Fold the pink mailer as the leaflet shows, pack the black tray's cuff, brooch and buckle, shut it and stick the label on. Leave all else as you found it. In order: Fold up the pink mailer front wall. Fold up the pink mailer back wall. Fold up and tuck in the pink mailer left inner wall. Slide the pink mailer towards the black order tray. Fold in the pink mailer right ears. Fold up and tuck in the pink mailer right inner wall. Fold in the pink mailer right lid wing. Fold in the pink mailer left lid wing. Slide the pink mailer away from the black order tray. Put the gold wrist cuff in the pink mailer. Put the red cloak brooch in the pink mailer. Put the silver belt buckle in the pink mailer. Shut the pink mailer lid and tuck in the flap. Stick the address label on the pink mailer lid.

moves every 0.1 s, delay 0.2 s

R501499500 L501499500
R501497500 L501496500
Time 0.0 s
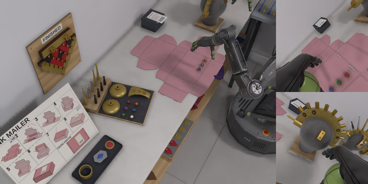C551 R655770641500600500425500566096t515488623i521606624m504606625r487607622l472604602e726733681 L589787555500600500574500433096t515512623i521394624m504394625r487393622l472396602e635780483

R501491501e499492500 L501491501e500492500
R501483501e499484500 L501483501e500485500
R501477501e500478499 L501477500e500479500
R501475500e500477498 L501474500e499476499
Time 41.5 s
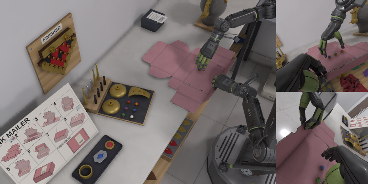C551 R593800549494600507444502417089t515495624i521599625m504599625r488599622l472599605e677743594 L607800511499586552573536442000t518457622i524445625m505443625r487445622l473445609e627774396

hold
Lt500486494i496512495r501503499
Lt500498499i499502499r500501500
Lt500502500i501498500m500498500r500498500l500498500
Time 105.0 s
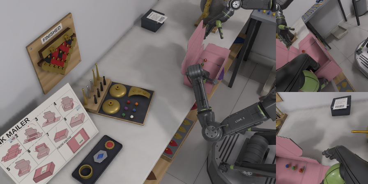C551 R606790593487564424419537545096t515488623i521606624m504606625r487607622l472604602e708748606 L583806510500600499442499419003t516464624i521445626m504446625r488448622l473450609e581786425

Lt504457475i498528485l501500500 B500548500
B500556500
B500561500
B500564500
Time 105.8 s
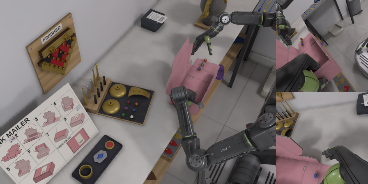C551 R583790556488564424419537545096t515488623i521606624m504606625r487607622l472604602e685748570 L560806474500600500442500419003t516464624i521445626m504447624r488448622l473450609e558786389

B500543500
B500532500
B500521500
hold
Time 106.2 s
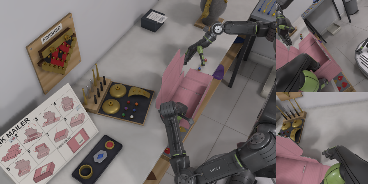C551 R571790536488564425419537545096t515488623i521606624m504606625r487607622l472604602e673748551 L547806454500600500442500419003t516464624i522445627m504446625r488448622l473449609e546786370

hold
hold
hold
hold
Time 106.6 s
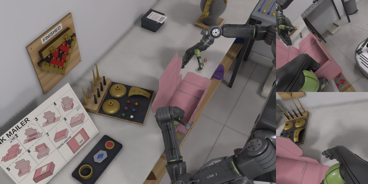C551 R568790532488564424419537545096t515488623i521606624m504606625r487607622l472604602e670748546 L544806450500600500442500419003t516464624i522445627m504446625r488448622l472449609e543786365

Lt503458476r500506497l501501500
hold
hold
hold
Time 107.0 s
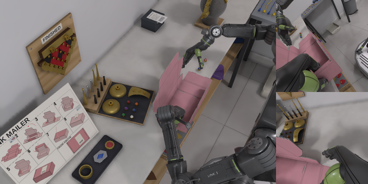C551 R568790532487564424419537545096t515488623i521606624m504606625r487607622l472604602e670748546 L545806450500600500442500419003t516464624i522445627m504446625r488448622l472449609e543786365

R502498495500502500500 L496499497500502500500
R503498491500503500500 L492499496500505500500
R504498489500503500500 L490499495500506500500
R504498490500503500500 L491499496501505500500
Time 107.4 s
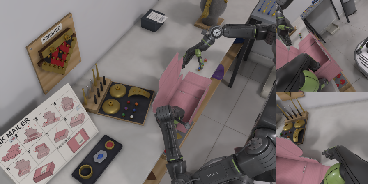C551 R569790531486564424420537546096t515488623i521606624m504606625r487607622l472604602e671748546 L544806450500600500440500420003t516464624i522445627m504446625r487449621l473450609e543785365

R503498493 L494499497
R501498497500501501500 L498499498500501500500
hold
hold
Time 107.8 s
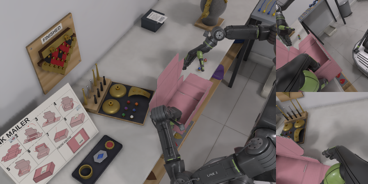C551 R570790528483564425421537549096t515488623i521606624m504606625r487607622l472604602e674747546 L540806449500600500435501424003t516464624i522445627m504447625r487449621l473450609e542784366

hold
Lt502458475
hold
R501500500501500499500
hold
R500499499500500500500
hold
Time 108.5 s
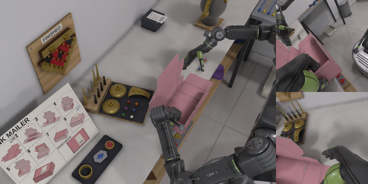C551 R570790528483564425421537550096t515488623i521606624m504606625r487607622l472604602e674747546 L540806449500600500435500424003t516464624i522445627m504447625r487449621l473450609e542784366

Lt501458476i497529485m501508496l500501500
Lt499477491i498515494m500504498r501503499
Lt501500500i501500500m499500500r500501500l501500500
Lt500502500i501498500m500498500r500498500l500497500
R500499499 Lt500504500i501496500m500496500r500495500l501498499
Lt499508499i500489499m500490500r500487500l499486500
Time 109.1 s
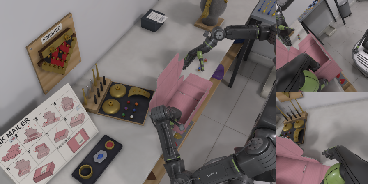C551 R570790528483564425421537550096t515488623i521606624m504606625r487607622l472604602e674747546 L540806449501600500435500424004t516465625i521445627m504446625r487448622l473450609e542784366

Lt499521499i500477498m500483500r500478500l498476501
Lt499529499i499474498m500471500r500468500l499472502
Lt500521500i499476499l499476501
Li499487500m500483500r501486500l500483499
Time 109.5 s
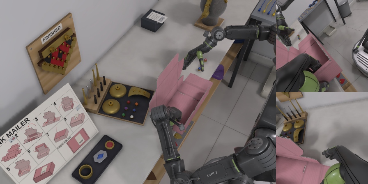C551 R569790529483564425421537550096t515488623i521606624m504606625r487607622l472604602e674747546 L540806449500600500435500424024t515474624i522434626m504437625r487436622l472437609e542784366

Li500495500r500495499l501491498
Ll501495498
Lr500499500
Ll500497499
